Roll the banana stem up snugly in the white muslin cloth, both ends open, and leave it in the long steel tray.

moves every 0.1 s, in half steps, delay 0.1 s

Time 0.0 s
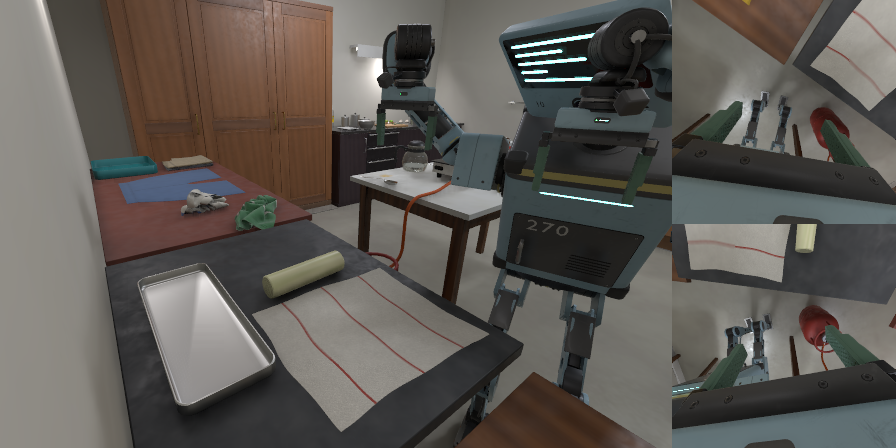C522 R541528449500600499417500555110e552495521 L598537377500600499417501556110e670501354

hold
B503498497
B512494490
B523488479
B534481469
B543475461
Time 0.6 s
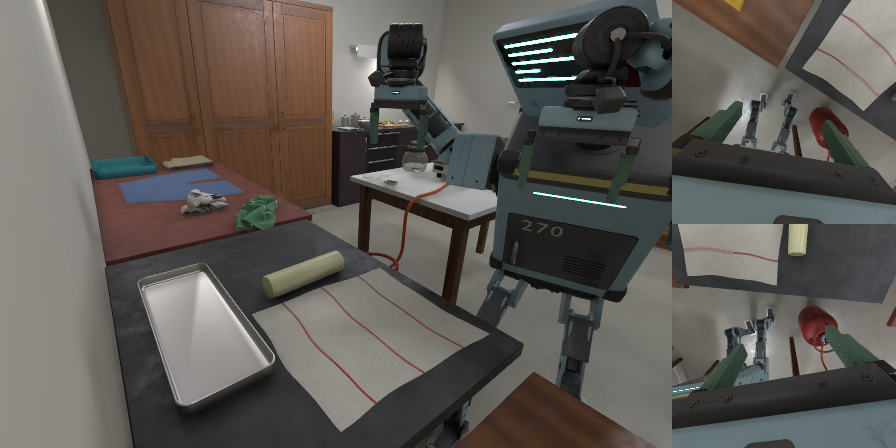C522 R534528451499600499419500559110e549495522 L589537376500600499420500560110e662501352

B550472455
B553470452
B555468450
B554468450
B551471453
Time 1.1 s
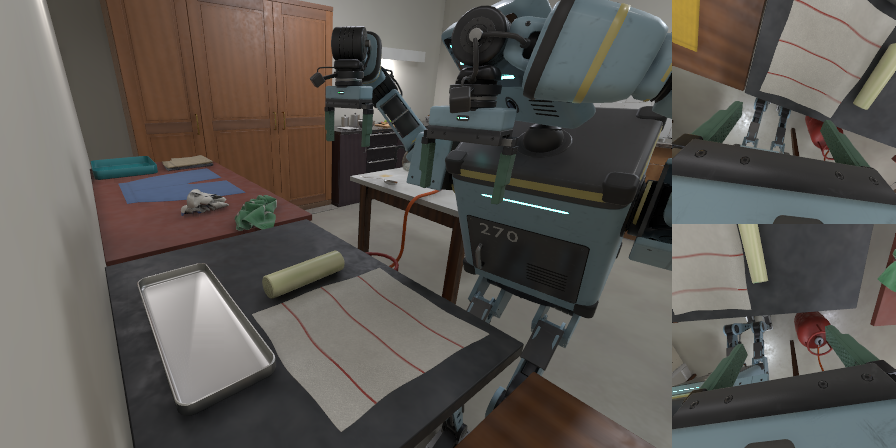C522 R504528460500600499431500572110e533495528 L545537378500600499431501573110e615501341

B545475459
B536480467
B526485476
B514492486
hold
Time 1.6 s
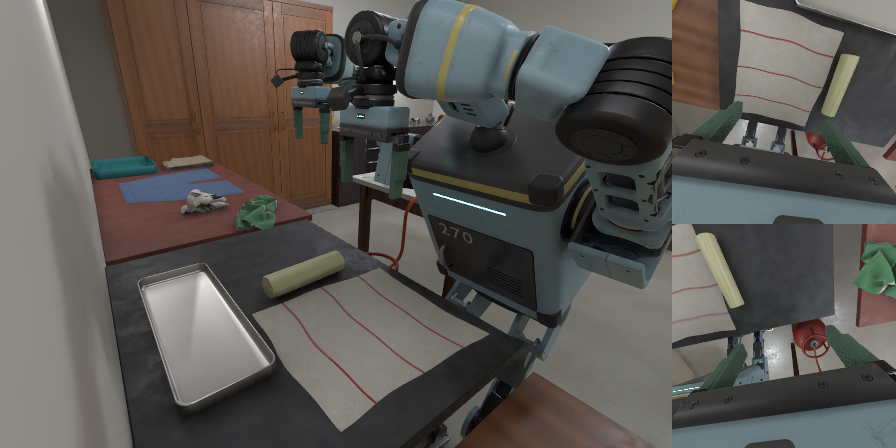C522 R484528471500600499441501580110e520495536 L513537384500600499441501581110e575501339

hold
hold
hold
hold
hold
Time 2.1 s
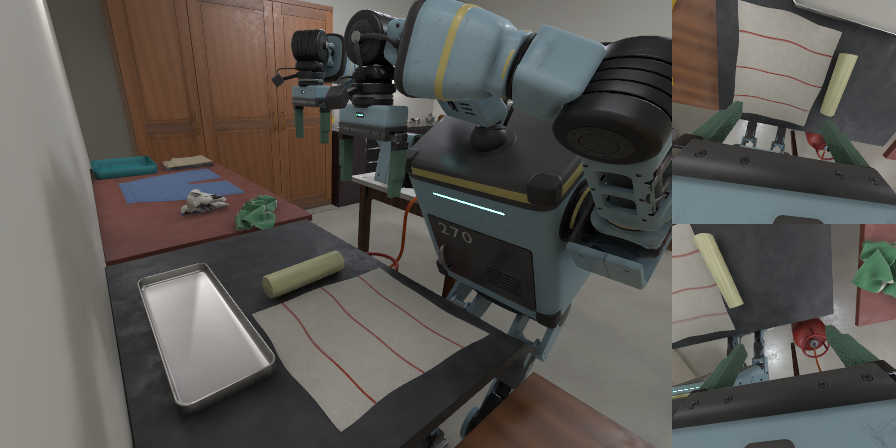C522 R484528472500600499441500581110e520495536 L514537385500600499441501581110e573501339

hold
hold
R500494500e489506504 L500494500e492508497
R500480500e476506508 L500480500e483514493
R500464502e472494507 L500464500e479508494
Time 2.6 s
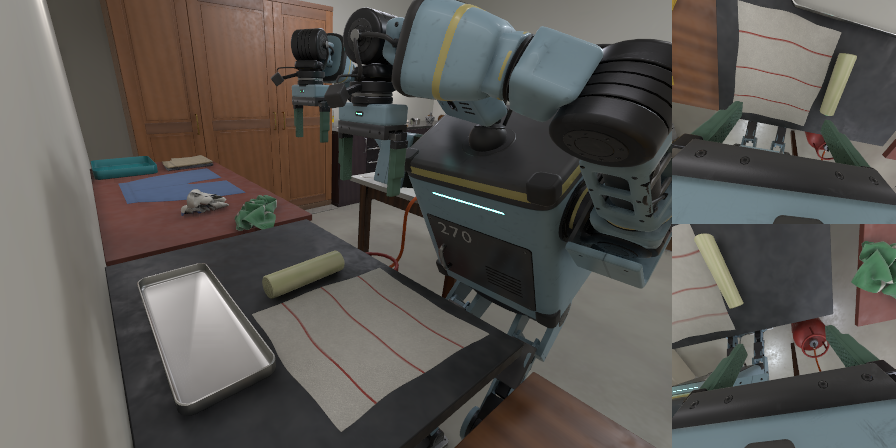C522 R484527472500600499441500580110e519496536 L514536385500600499442501581110e573501339

R502452502500500502500e479480504 L502450500498500502500e480496500
R502446500e486470501 L502444500e483488505
R502450500e490466500 L502448500e488482508
R500458500e495464503 L500460500e493478505
R500460500e497462504 L500462500e495476505
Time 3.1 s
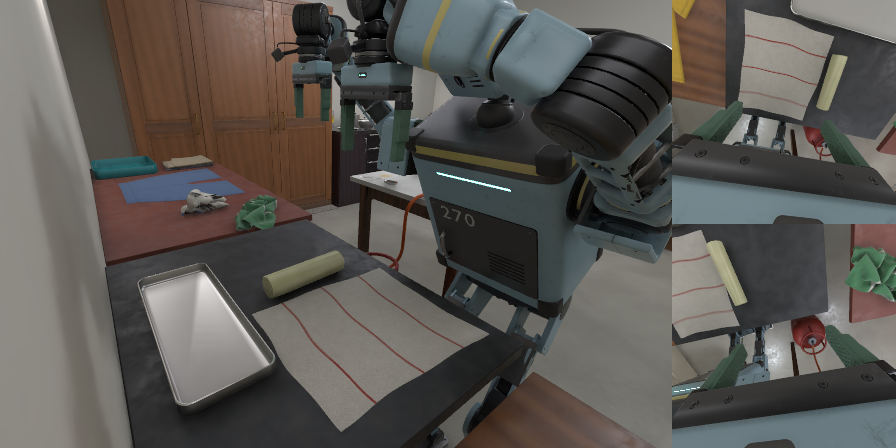C522 R485514472499600499441500581110e514490537 L514522385499600498441501581110e568500339

R500458500498500500500e499460504 L500456500e497472508
R502456500e502458502 L500454500e498470510
R500460500500500500500e502458502 L500462500e501470508
R498464500e500458500 L498466500e505468507
R496474497e498460502 L498476500e507470505
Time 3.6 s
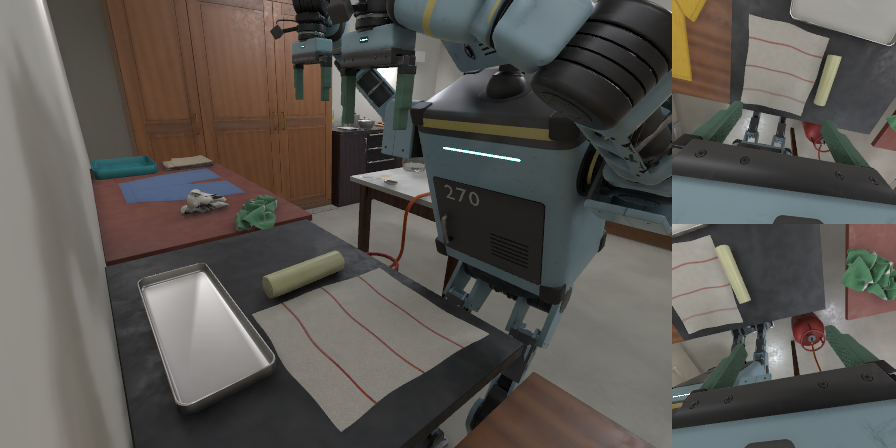C522 R485501472499600499441500581110e514476538 L514510385499600498441501581110e568490342

R496490497502500498500e496470501 L496492497500500498500e506480501
R496502497e494488499 L496502497
hold
L500500500
hold
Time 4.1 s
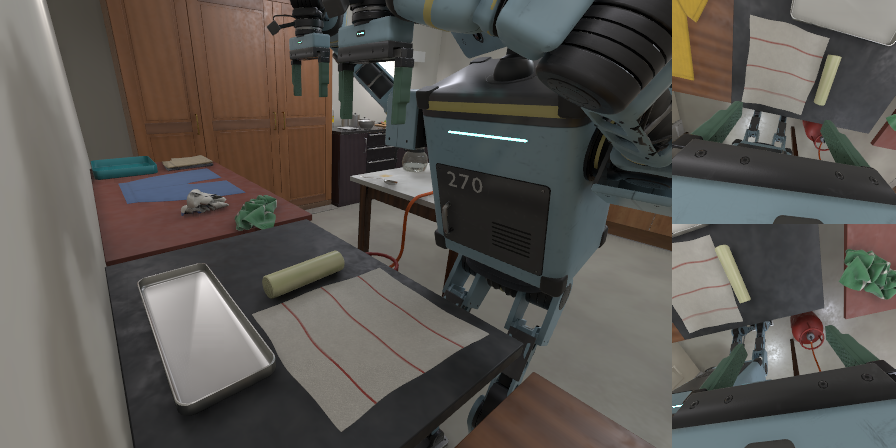C522 R484501472500600500441500581110e513473537 L513510384500600499441501581110e568488342

hold
hold
R500500500496502499500
R500504500492506497500
R498508500489512494500
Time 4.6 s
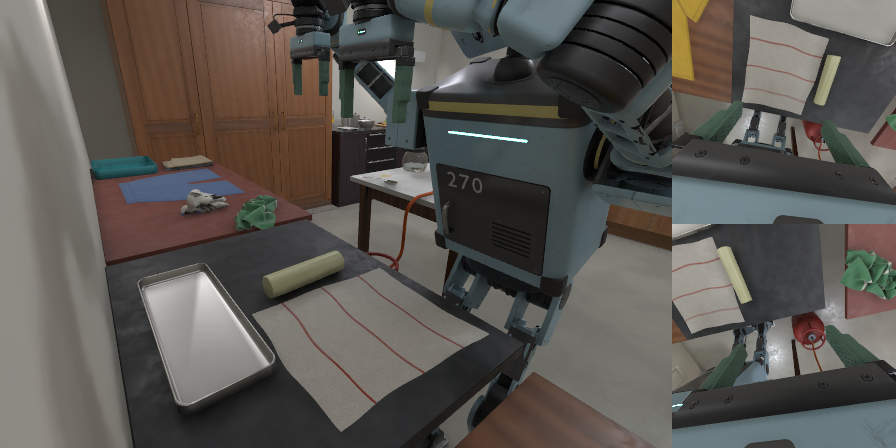C522 R484501472500600497442503582110e513474538 L513509384500600499441501581110e568488342

R498512498485516491500e501520518
R497514493479520490500e502526523
R498516489474524487500e499536526
R498520487471528482500e497544528
R497520483468532478500e497552530
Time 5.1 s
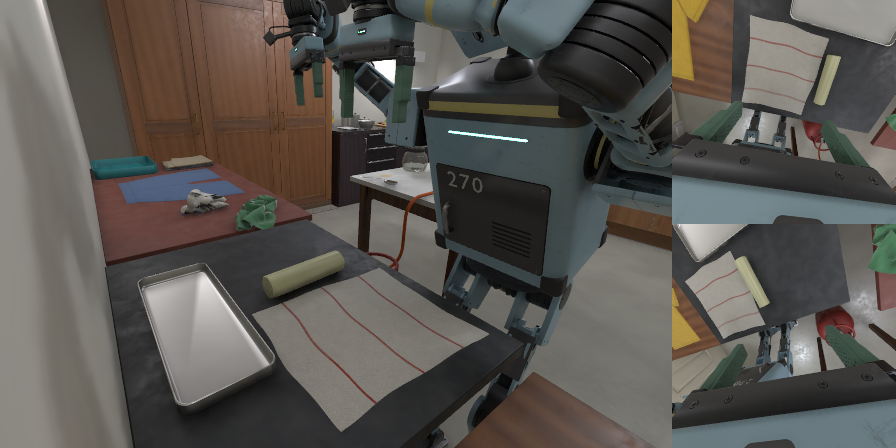C522 R484505469509597476461526589110e512483545 L513509384500600499441501581110e568488342

R496518477464534473500e493560527
R498516469463536467500e489568524
R499514463463536461500e486572520
R498512457462534454500e483578515
R499510451462532450500e480584509
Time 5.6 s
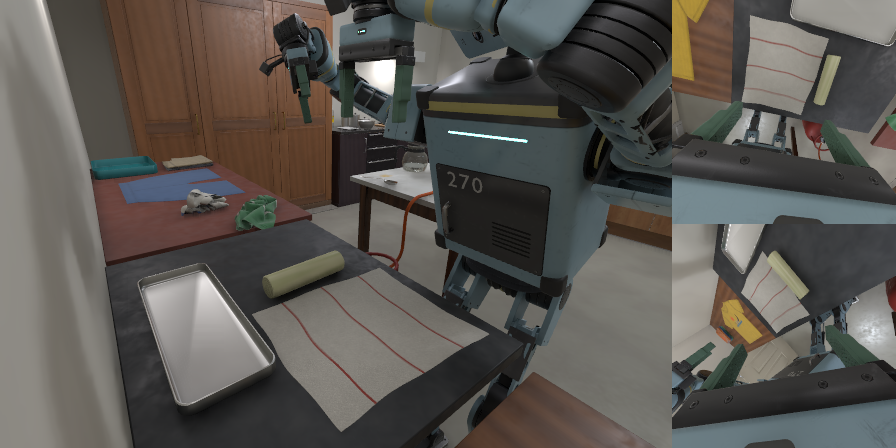C522 R483509462523579443500558581110e510497550 L513509384500600499441501581110e568488342

R498510447465528447500e476588500
R498512443469522448500e469590490
R499520441478514453500
R501534441487506463500e465582469 Le500502498
R505544442494500479500e450612452 L502496500
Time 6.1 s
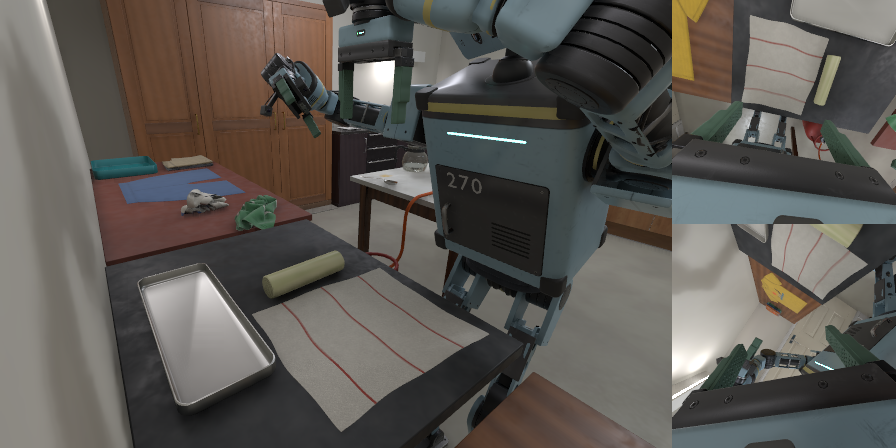C522 R482514447538546420545566560110e505514550 L513509384500600499441501581110e568488342

R513566429500490488500e437618433
R515584428508482501500e447574433
R514590444514478515500e461540446
R516586456516476523500e468520453
R519590463517474528500e469518449
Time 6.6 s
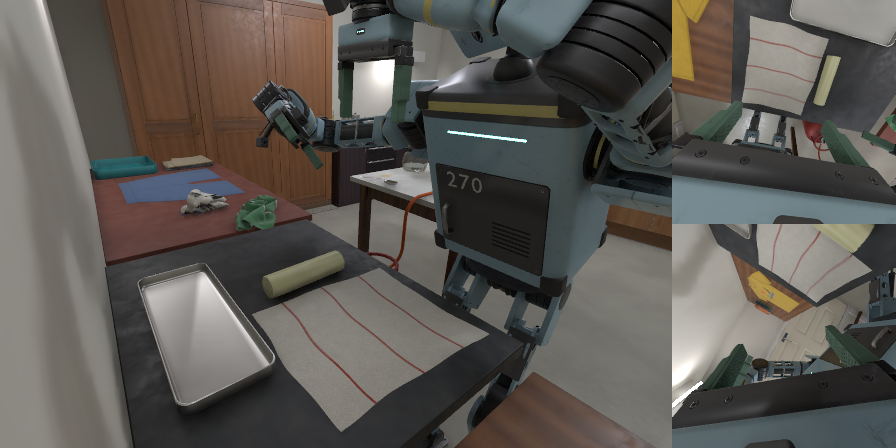C522 R485533432548550428537562569110e493534536 L513509384500600499441501581110e568488342

R516586466519472530500e469516448
R514582466519470532500e469508446
R514576468518470534500e470502442
R513568474520468534500e472496444
R510564479520468534500e474490444
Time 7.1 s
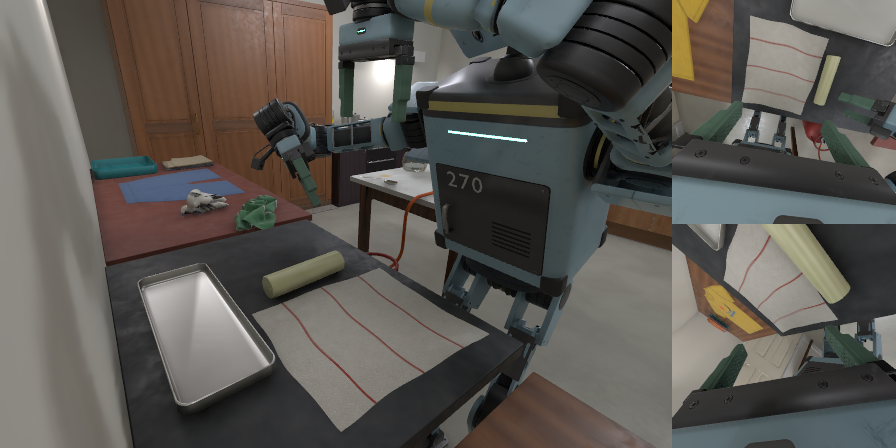C522 R490555423546575453498554584110e485537522 L513509384500600498441501581110e568487342

R503556482518470534500e477486447
R499550484518472534500e480486452
R496544487519474532500e482482452
R494536491519474532500e484480454
R489530494517476530500e487480461
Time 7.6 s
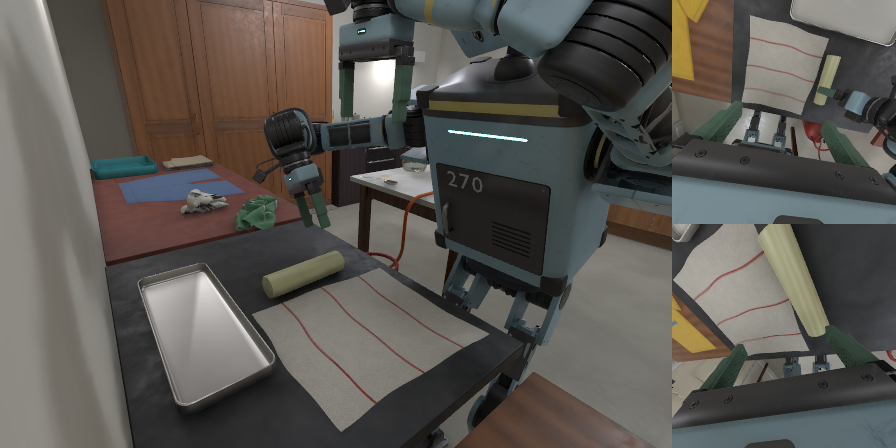C522 R490570418527594481457529586110e478533505 L513509384500600499441501581110e568487342

R487524495515478527500e488480463
R487518495514480525500e492480468
R486516497512484523500e493482472
R488510498511486518500e494482477
R490508500510488514500e495486481
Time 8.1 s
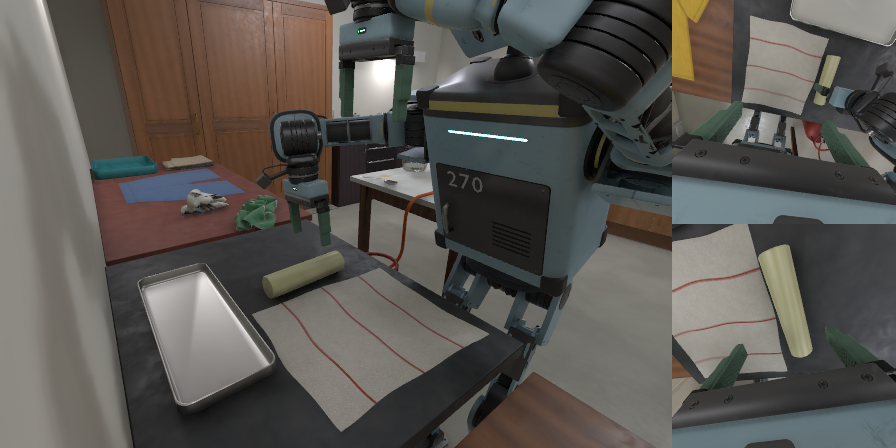C522 R486575417508600495440509580110e476528497 L513509384500600499441501581110e568487342

R490504498506492513500e498488487
R492504501504496509500e499494492
R496502499503496505500e499496496
hold
R500500500500500500500
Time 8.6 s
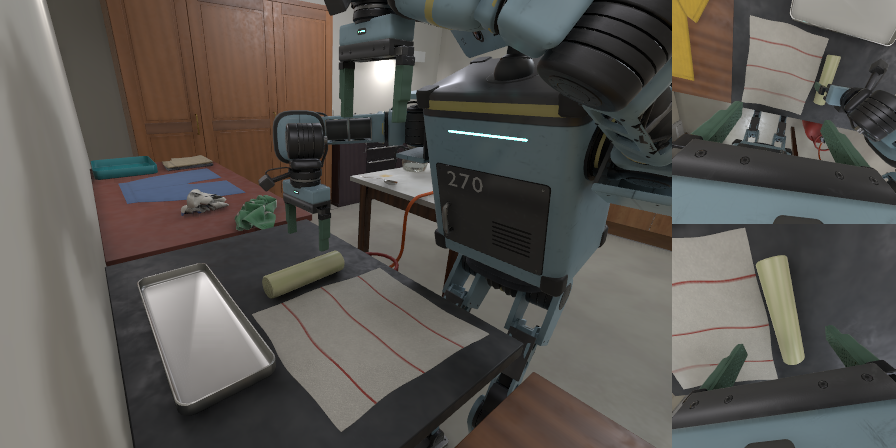C522 R484576417500600500435500576110e476526494 L513509384500600499441501581110e568488342

hold
hold
R500522502500500500484
R499546504500500500462
R497566504
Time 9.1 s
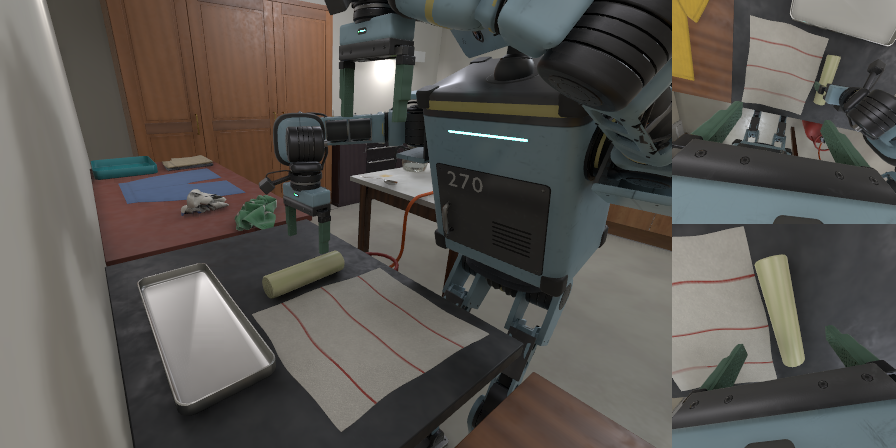C522 R484579418500600500435500576103e476527494 L513509384500600499441501581110e568487342

R497576504498502500472
R499582504
R500576502
R502556500
R500532498
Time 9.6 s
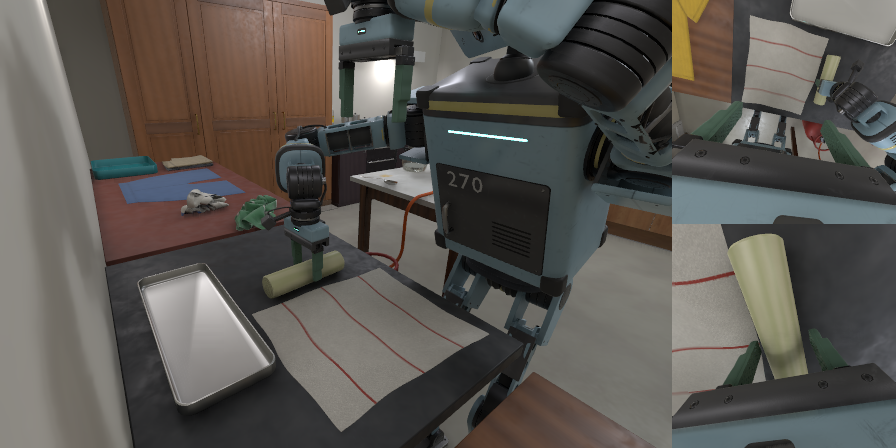C522 R484599418500600500436500576068e477536495 L513509385500600499441501581110e568487342

R500514500
hold
hold
hold
R500498498500500500496
hold
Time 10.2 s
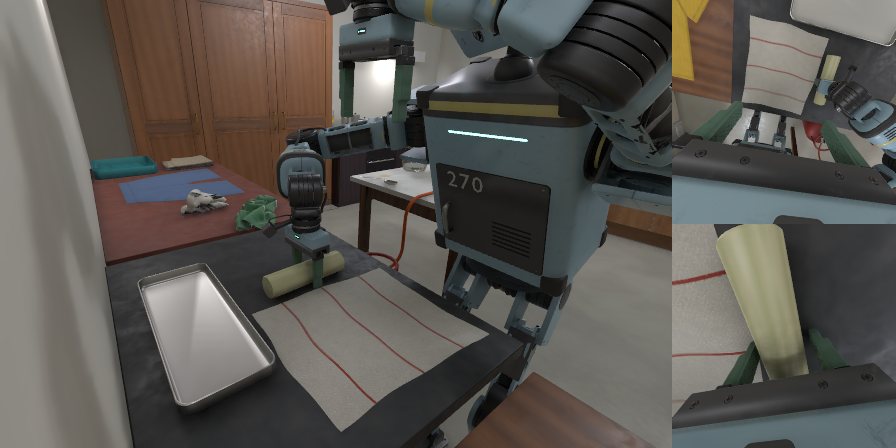C522 R484602418500600500436500576067e478538495 L513509385500600499441501581110e568487342

R500500500500500500496
hold
R500500500500500500496
R500500500
R500500500500500500496
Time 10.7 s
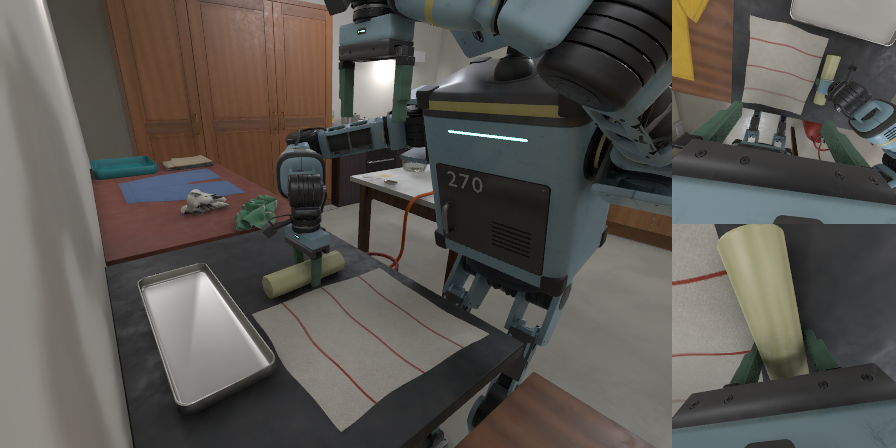C522 R484602418500600500436500576056e478538495 L513509385500600499441501581110e568487342

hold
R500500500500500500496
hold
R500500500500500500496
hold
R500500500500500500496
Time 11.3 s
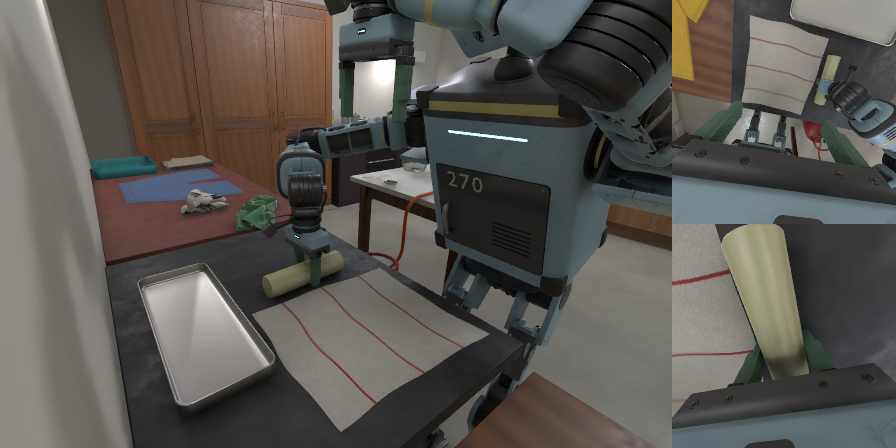C522 R484602418500600500435500576048e478538495 L513509384500600499441501581110e568487342

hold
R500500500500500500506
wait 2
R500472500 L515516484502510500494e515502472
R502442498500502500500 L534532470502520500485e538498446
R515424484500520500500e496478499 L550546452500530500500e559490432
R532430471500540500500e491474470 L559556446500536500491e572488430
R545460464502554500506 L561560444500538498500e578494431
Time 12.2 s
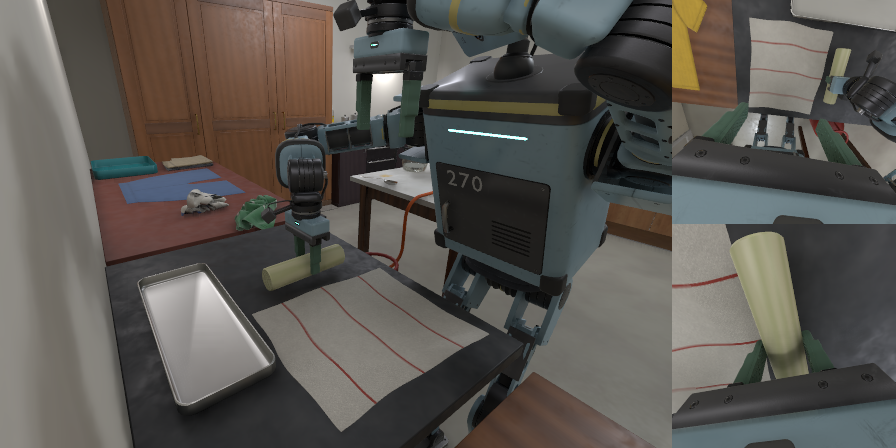C522 R486590416500600499444501583049e477532492 L521517377499600499456501590088e580486329

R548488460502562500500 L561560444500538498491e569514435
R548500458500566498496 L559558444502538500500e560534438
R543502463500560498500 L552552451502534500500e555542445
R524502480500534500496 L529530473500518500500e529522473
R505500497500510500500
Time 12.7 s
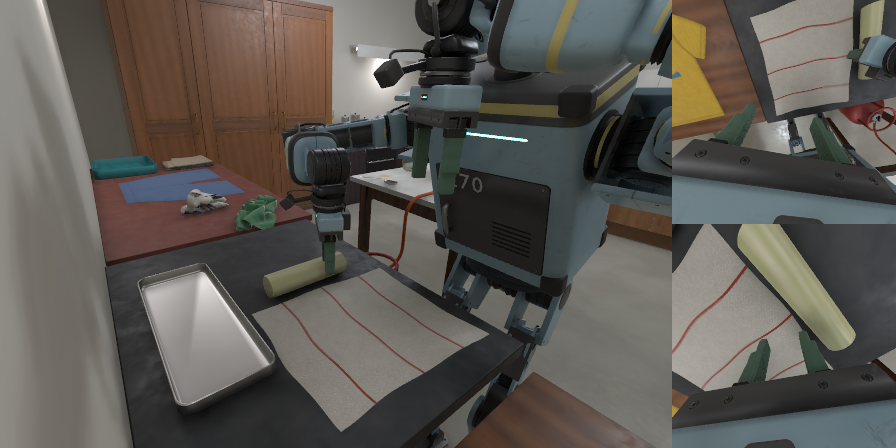C522 R497587407500600500491500600041e476533481 L535531364499600500487500599077e594492315

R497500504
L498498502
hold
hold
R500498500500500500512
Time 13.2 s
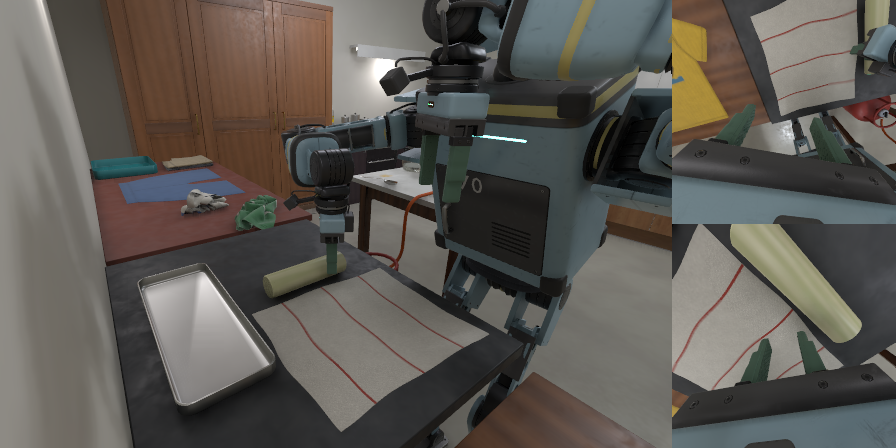C522 R498587406500600500495500600037e476534481 L536532363500600499488500599077e595492315

R498494502500498500534 L500500502
R493490505500492500500
R486488512500482500516
R476486522500466500500
R466488528500452500500
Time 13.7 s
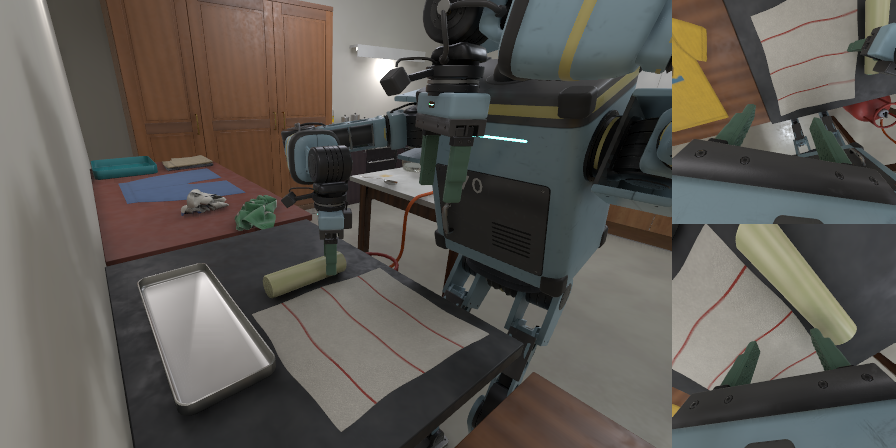C522 R497585408500600500489500599072e476533482 L536532363500600499488500599077e595492315

R462488532500446500500
R462488532500448500500
R467490526500454500500
R474494520500464500500
R486496512500480500500
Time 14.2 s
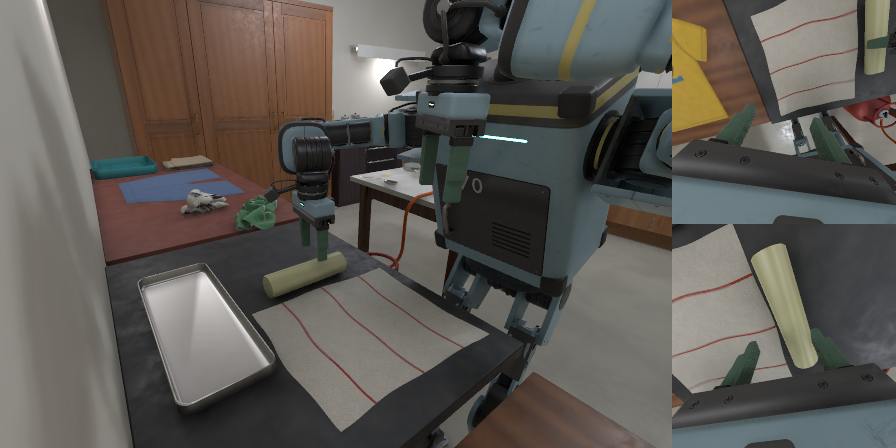C522 R487581416500600500443500582072e476530493 L536532363500600499488500599077e595492315

hold
hold
hold
R497518504500498502500
R495538507
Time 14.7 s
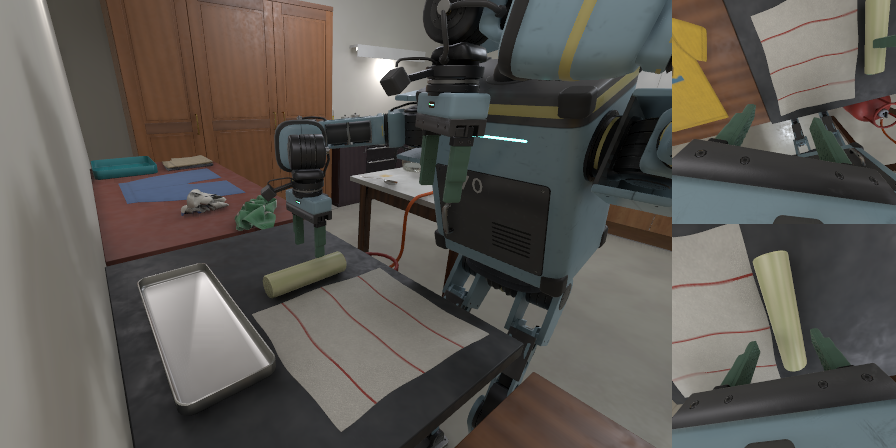C522 R485581417500600500439500579072e476529493 L536532363500600499488500599077e595492315

R494556509500498500500
R495562507500498500496
R497564506
R500560502500500500496
R502544500
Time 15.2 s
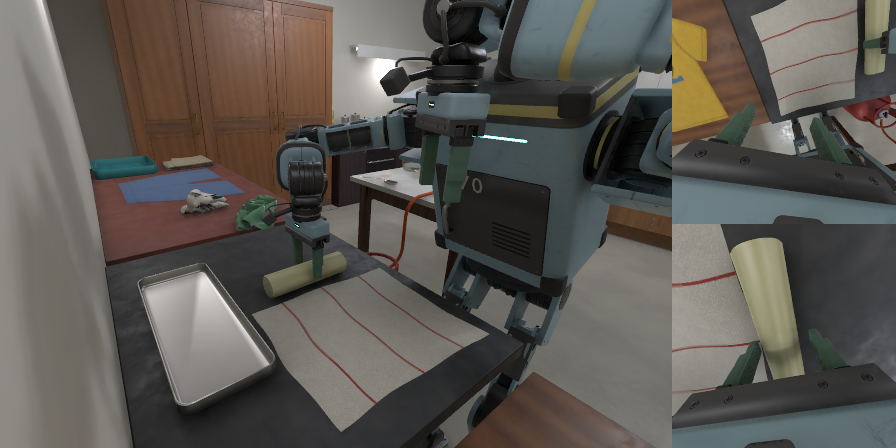C522 R484598419500600500437500578064e477537495 L536532363500600499488501599077e595492315

R500526500500500500496
R500512500
R500504502500500502496
hold
R500500500500500500496
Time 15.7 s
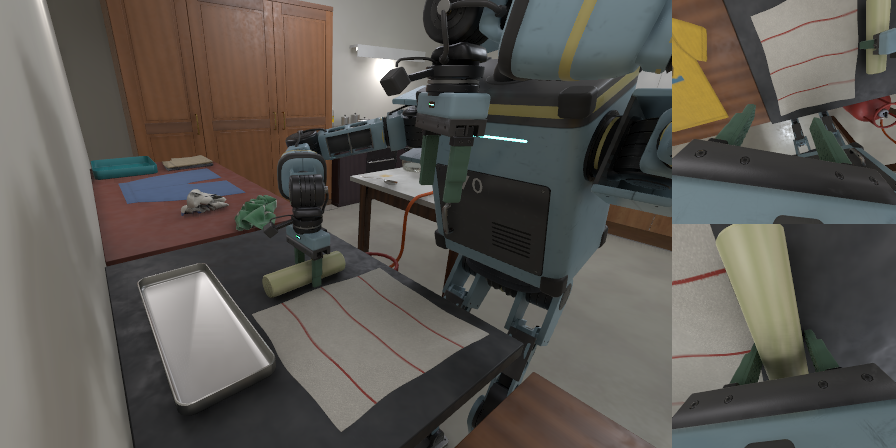C522 R484602419499600500437499578056e478539495 L536532363500600499488501599077e595492315

R500500500
R498500500500500500496
hold
R500500500500500500496
hold
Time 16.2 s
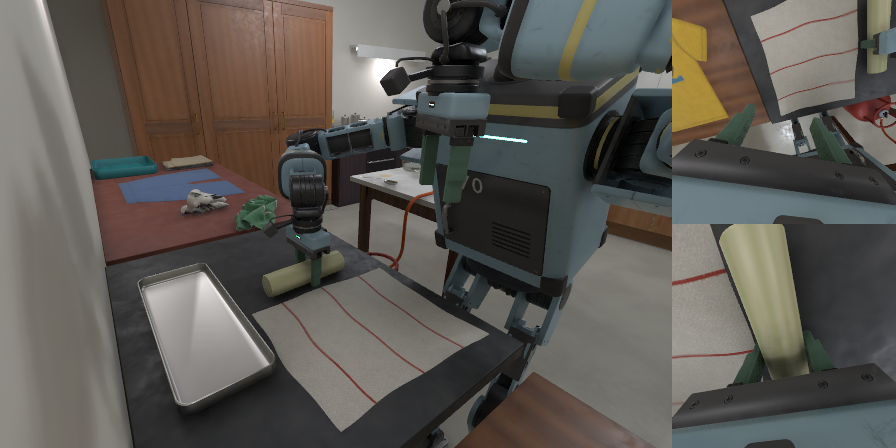C522 R484602419499600500437500578049e478539495 L537532363500600499488500599077e595492315

R500500500500500500496
hold
R500500500500500500506
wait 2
R500472500e496480501 L509514496500508500497
R502442498500502500500 L518528491500516500500
R515426484500520500500 L527538489500522500497
R532430471500538500500 L531546487500526500494
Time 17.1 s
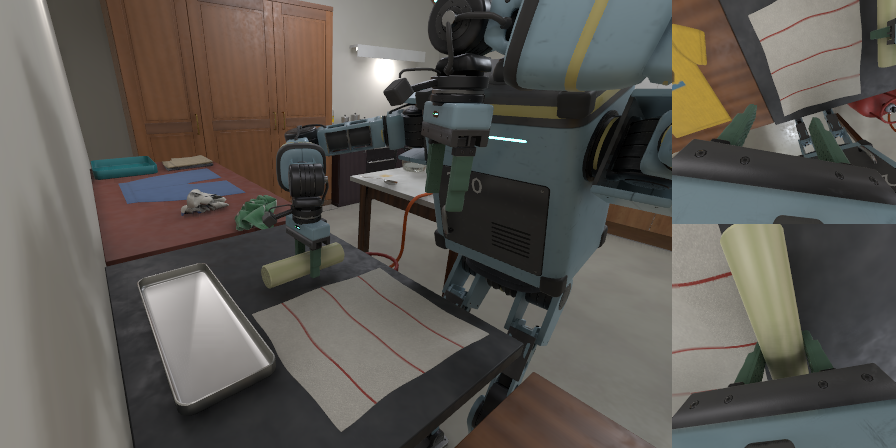C522 R485594418499600500439500579048e477535495 L539536362500600499496501600071e597494313

R542454461500552500500 L533550484500528500500
R548480458500562500500 L533552484500528500496
R550496458500566498500 L533552488500528500500
R550498458500566500500 L532552490500530500495
R548500460500566500500 L532550492500530500500e529526485
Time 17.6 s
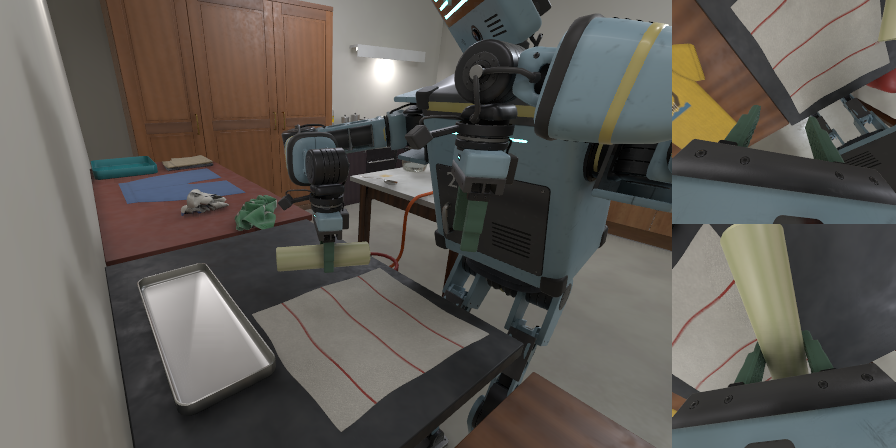C522 R497587408500600501489499599048e476534484 L548549358499600500523501597059e604504307

R548500460498566500500 L531552496500530498493e527524487
R548500460498566500500 L531554500500530500500
R548500458500566500500 L530556505500532500493
R550502458500566498500 L529556509500532500500
R551502456500566500500 L526552513500532500491
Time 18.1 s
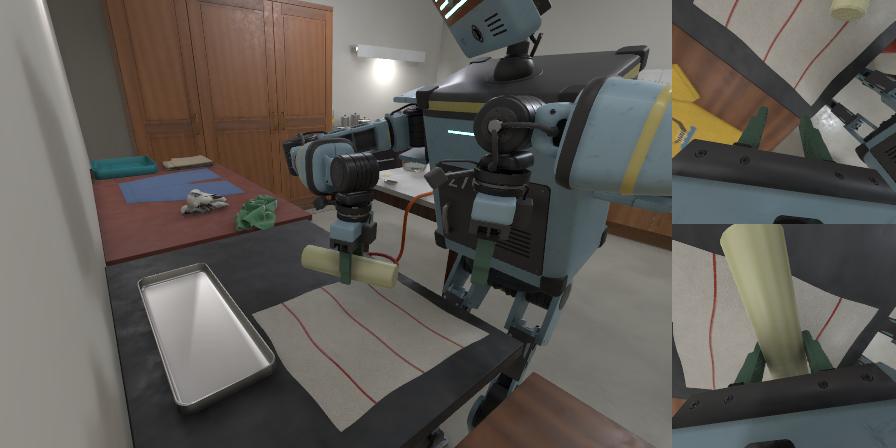C522 R511587396500600500554500584048e480539466 L557565359499600500552501585045e612513304

R555516455500562500500e521516439 L523552517500532500500
R555532455500554500500 L523552518500532500491
R543550465500532500500 L523554520500532498500
R527558476 L523552520500532498495
R512546490 L519544520500528500500e496518501
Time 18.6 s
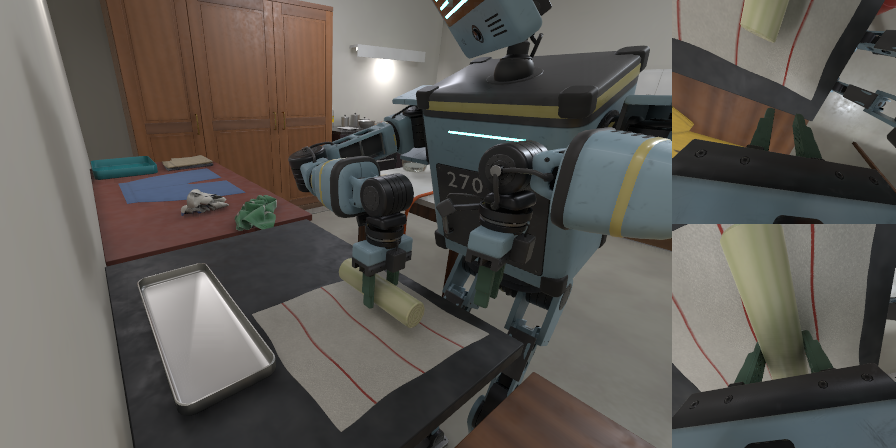C522 R523596386500600500581500558048e485544454 L562579363500600500574500568022e612520303

R504526499500502500520 L514534515500520500500
R500510500 L509518508500510500500
hold
L500500500
L500500500500500500500
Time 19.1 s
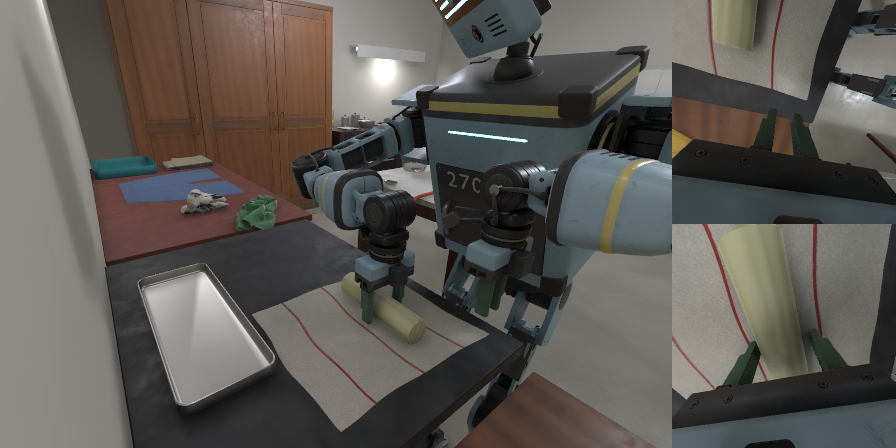C522 R524601385500600500582500557068e487548453 L565585366500600500582500558022e611524304

hold
hold
R494474509
R488450522500500500493
R488434541
R493436560500500498478
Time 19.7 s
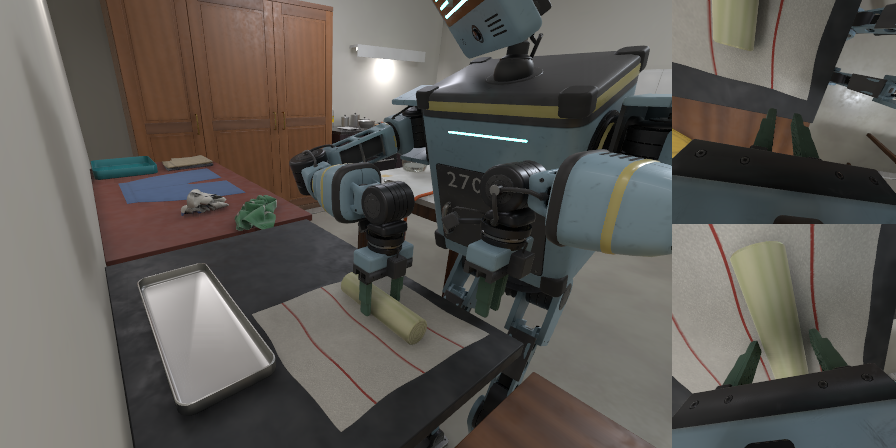C522 R522594389499600500582501557061e484543457 L565585366500600500582500558022e611524303

R504456580
R515482594503500496478 L499502506
R527500598 L491516535
R532510593503498496494 L486530565502500498500
R540528581 L484540574503500496500
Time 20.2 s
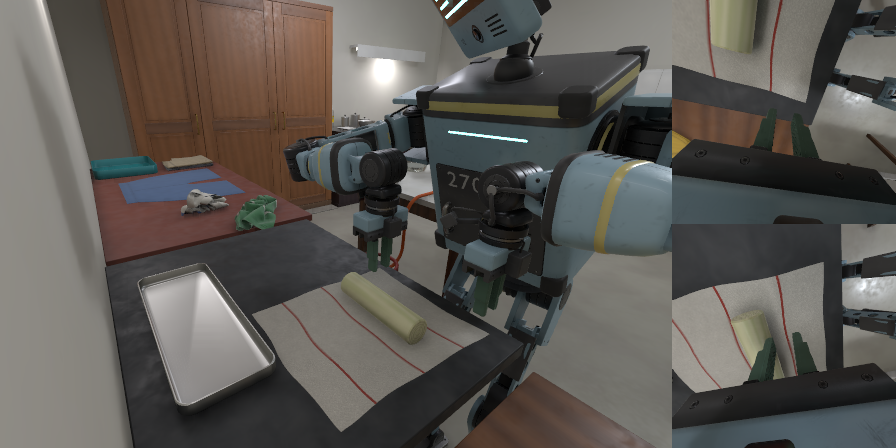C522 R525587409501600500582499558025e479542471 L564586369500600500582500558022e608525305

R546544559 L486544567
R535546533 L492542541
R517536509 L497534514
R504520501 L500520500
hold
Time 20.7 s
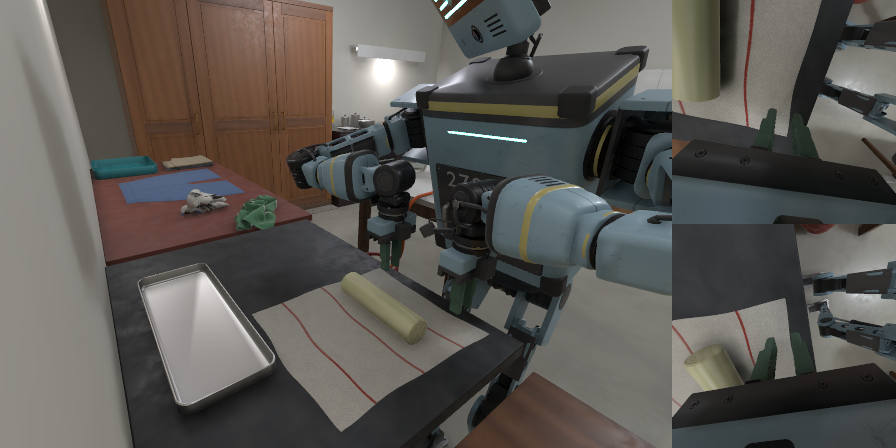C522 R533597423502600501581497558022e481549479 L561597382502600501582498558022e593534312

R500500500 L498500500
hold
hold
hold
R496510497 L498508498
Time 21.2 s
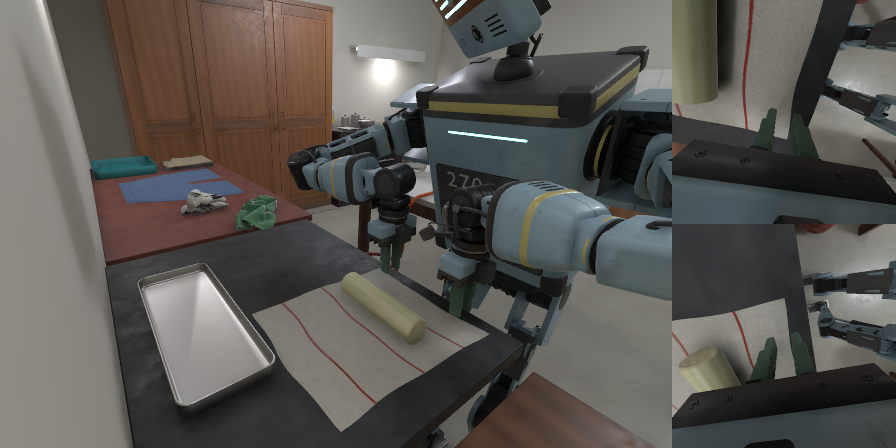C522 R533597422503600501581497558022e481550479 L561598382502600501582498558022e594534312

R491524492 L494524497
R489532492 L495532495
R491528494 L496528497
R496520497 L498518498
R498512498 L498510500
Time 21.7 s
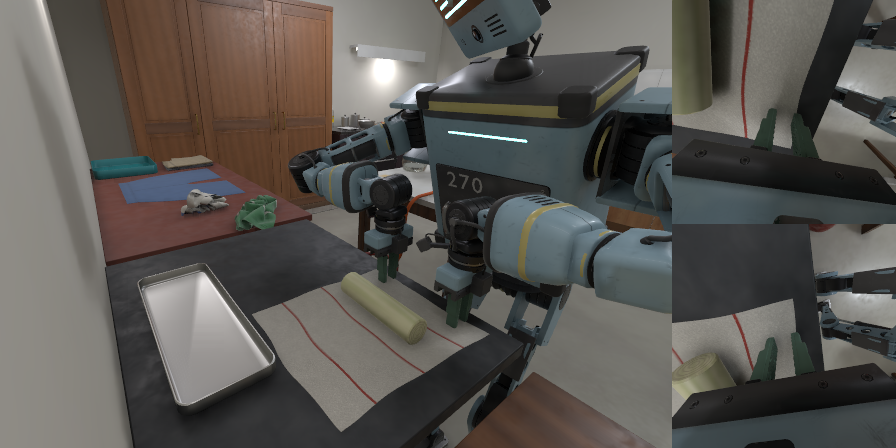C522 R532603421502600501581498558021e482552480 L560604382501600501582498558022e594538312

R498510500 L500508498
R498508500
R498506500 L500506498
R498504500
L500504500
hold
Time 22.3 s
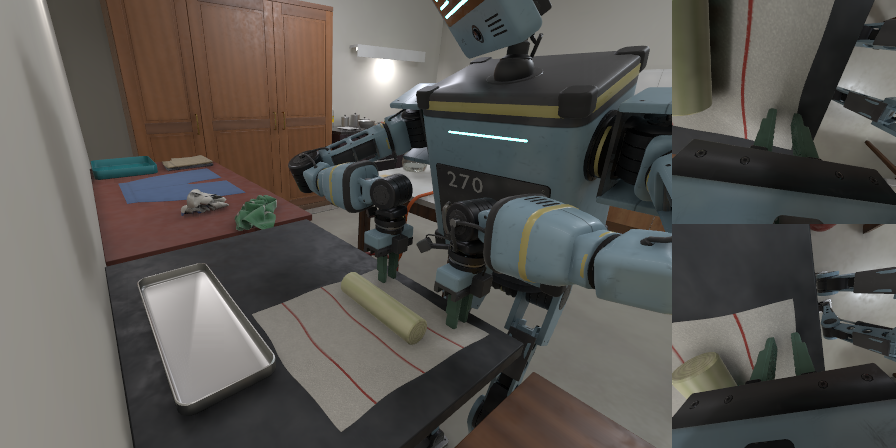C522 R531603421502600501581498558021e482552480 L560604382501600501582499558022e594538312

hold
R500504500500502500495 L498504498500500498493
R498504498
R496504497502500498493 L496504497500500498495
R494504497 L495504495
R494504497500500498497 L495504495502500500497
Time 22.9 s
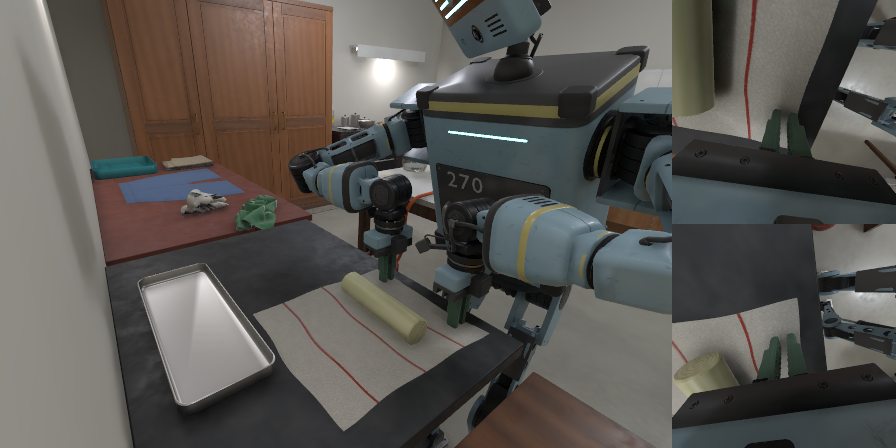C522 R531603420502600501582498558009e482552480 L560604381502600501582498558010e594538312

R492506497500500500500 L495504495
R494504497500500500495 L494504497500500498495
R494504497 L494506497
R494506497 L494504497
R494506497
